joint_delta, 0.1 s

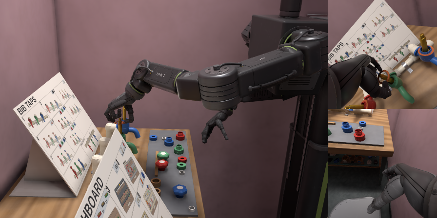R joints -54 2 10 136 24 -55 30, 207 -198 -25, -3 54 -84, 84 -44 -31, 81, tips 13 -10 103, 18 89 104, 3 90 105, -11 90 102, -24 88 86. L joints 76 26 -88 89 46 -66 62, 599 40 148, 0 0 -100, -98 18 0, 19, tips 13 -18 91, 14 -60 91, 5 -38 53, -8 -36 47, -18 -34 44. Torso joints 758. Camera 573 1100 570, -11 -94 -33, -99 10 3

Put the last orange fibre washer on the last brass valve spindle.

R500500500499500501500500 L481495484484478526511485t500496498i500505498m500500500r500501500l500500500
